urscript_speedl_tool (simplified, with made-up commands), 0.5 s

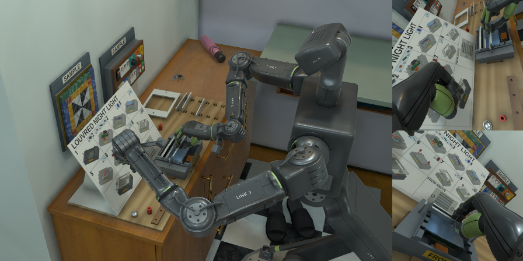R -42 1095 1351, -50 84 20, -79 -54 29, 0, tips 15 40 123, 23 53 126, 6 54 125, -10 43 56, -22 42 51. L -187 1038 1153, 0 100 0, 18 0 -98, 0, tips 21 -44 80, 18 -46 124, 6 -44 74, -10 -40 66, -23 -39 60. Base. Camera 1181, 1 61 80, 100 -2 0

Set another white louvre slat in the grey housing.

right: speedl(in_tool([-0.004, 0.001, 0.001, 0.00, 0.00, 0.00]), a=5)
right: rq_move(254)
right: set_thumb([0.000, 0.000, 0.000])
right: set_index([0.000, 0.000, 0.000])
right: set_middle([0.000, 0.000, 0.000])
right: set_ring([0.000, 0.000, 0.000])
right: set_little([0.000, 0.000, 0.000])
left: speedl(in_tool([0.000, 0.000, 0.000, 0.00, 0.00, 0.00]), a=5)
left: rq_move(255)
left: set_thumb([0.000, 0.000, 0.000])
left: set_index([0.000, 0.000, 0.000])
left: set_middle([0.000, 0.000, 0.000])
left: set_ring([0.000, 0.000, 0.000])
left: set_little([0.000, 0.000, 0.000])
set_base([0.000, 0.000, 0.000])
